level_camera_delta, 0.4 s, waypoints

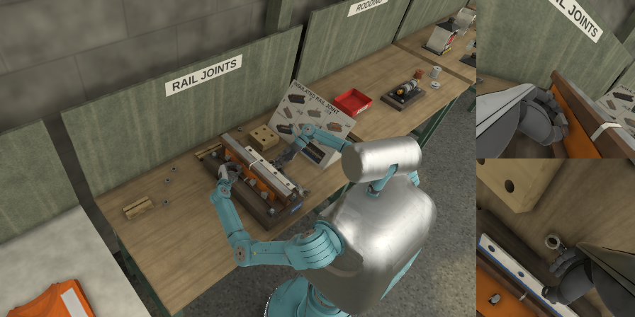R 295 1255 1140, -76 5 -64, 4 100 3, 30, tips 15 24 125, 24 69 125, 7 69 125. L 98 1213 1046, 72 34 60, 64 0 -77, 20, tips 15 -28 124, 24 -63 126, 6 -63 125. Base. Camera 1329, 6 74 67, 100 -8 0

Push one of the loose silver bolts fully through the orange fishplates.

R500500500500500500499t500501500i500500500m500500500 L500499501502500501485t502478493i498513496m500510496 B500500500
